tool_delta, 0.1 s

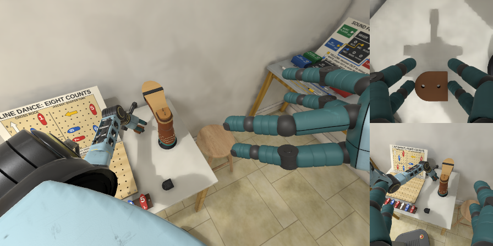R 107 160 144, -61 51 61, 72 4 69, 112, tips 19 -66 131, 19 66 131, -19 66 131, -19 -66 131. L -243 725 539, 20 88 42, 90 1 -44, 42, tips 19 30 131, 19 -28 131, -19 -32 131, -19 32 131. Base. Camera 1564, 0 80 60, 100 0 0

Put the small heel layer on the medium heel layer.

R500499500500500500500 L527492437485501526503t500501500i500498500m500503500r500498500 B500500500
